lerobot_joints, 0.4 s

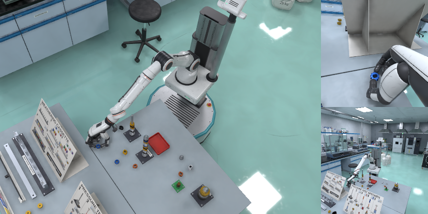R joints 8 47 75 -34 19 71, 897 -107 2, 33 28 -90, 65 -76 0, 11, tips 24 42 154, 25 88 156, 9 61 97, -14 57 86, -30 58 78. Torso joints 374. Base. Camera 1403 615 1805, -47 -28 -84, -61 79 8
{"j1.pos": 7.9, "j2.pos": 47.4, "j3.pos": 74.5, "j4.pos": -34.3, "j5.pos": 19.4, "j6.pos": 70.6, "grip.pos": 8, "thumb_x.pos": 24.1, "thumb_y.pos": 42.1, "thumb_z.pos": 154.0, "index_x.pos": 24.9, "index_y.pos": 87.7, "index_z.pos": 156.1, "middle_x.pos": 9.2, "middle_y.pos": 61.2, "middle_z.pos": 96.6, "ring_x.pos": -13.6, "ring_y.pos": 57.3, "ring_z.pos": 86.1, "little_x.pos": -29.7, "little_y.pos": 57.6, "little_z.pos": 77.6, "t1.pos": 373.7, "forward.pos": 0.0, "left.pos": 0.0, "turn_left.pos": 0.0}

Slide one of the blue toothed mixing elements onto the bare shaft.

{"j1.pos": 8.7, "j2.pos": 37.9, "j3.pos": 80.1, "j4.pos": -28.5, "j5.pos": 23.1, "j6.pos": 62.1, "grip.pos": 0, "thumb_x.pos": 25.1, "thumb_y.pos": 50.3, "thumb_z.pos": 151.2, "index_x.pos": 26.1, "index_y.pos": 79.7, "index_z.pos": 152.8, "middle_x.pos": 9.2, "middle_y.pos": 61.8, "middle_z.pos": 91.3, "ring_x.pos": -13.9, "ring_y.pos": 58.6, "ring_z.pos": 80.9, "little_x.pos": -30.1, "little_y.pos": 58.9, "little_z.pos": 73.6, "t1.pos": 373.8, "forward.pos": 0.0, "left.pos": 0.0, "turn_left.pos": 0.0}
